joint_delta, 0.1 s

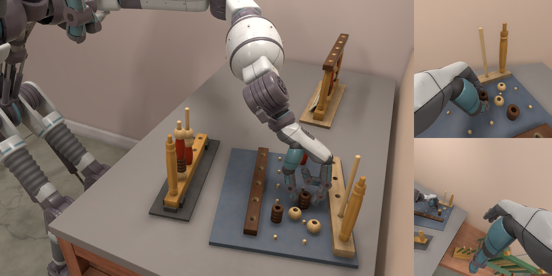R joints 129 64 -50 106 -98 107 -144, 644 -391 512, 0 0 -100, 100 0 0, 119, tips 21 -14 152, 30 130 154, 6 130 155. L joints 122 25 -106 83 53 -49 101, 928 -32 43, 10 -38 -92, -97 -26 0, 11, tips 22 -36 153, 23 -82 154, 8 -54 93. Torso joints 380. Base. Camera 1012 -674 627, -38 73 -57, 89 46 0

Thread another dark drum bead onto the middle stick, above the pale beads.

Rt500500500 L500500500500500500500494t499496500i500504500m500500500
